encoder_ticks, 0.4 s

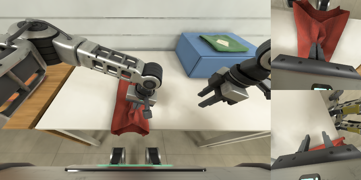R joints 99 85 -96 135 96 -80 -19, 310 -267 911, 7 19 -98, -93 36 0, 42. L joints 92 6 -104 108 86 -88 95, 320 -3 835, 7 20 -98, 14 97 21, 4. Torso joints 349. Base. Head 0 52. Camera 116 0 1216, 62 0 -78, 0 -100 0
3175,3010,952,3588,3143,1136,1837,42,3097,2113,863,3282,3031,1045,3124,4,349,0,0,2048,2049,2635

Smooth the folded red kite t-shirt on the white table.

3175,3010,952,3588,3143,1136,1837,42,3107,2130,871,3299,3041,1037,3122,1,349,0,0,2048,2049,2635
